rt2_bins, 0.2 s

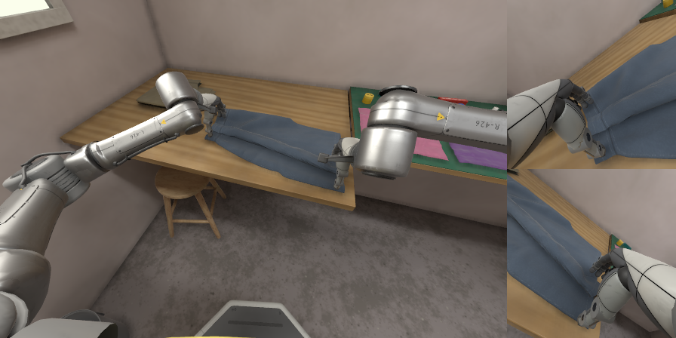R 511 -214 821, 13 -3 -99, 96 -23 14, 85, tips 10 1 134, 25 102 135, 7 101 135, -11 101 131. L 715 165 823, 17 -5 -98, -96 23 -18, 84, tips 10 -1 134, 25 -101 135, 7 -101 136, -11 -101 131. Base. Head 3 48. Camera 134 4 1227, 67 3 -74, 5 -100 0

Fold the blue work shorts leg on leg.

0 126 128 129 129 131 128 46 128 128 128 128 128 128 128 128 128 128 128 128 126 129 129 130 131 128 47 128 128 128 128 128 128 128 128 128 128 128 128 128 128 128 128 128
